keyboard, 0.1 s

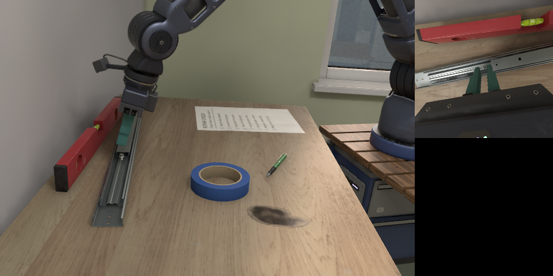R -159 344 834, -27 96 -2, -8 0 100, 14. Camera 410, 2 37 93, 100 -6 0

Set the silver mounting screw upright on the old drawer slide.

> d8 r12 w4 z40
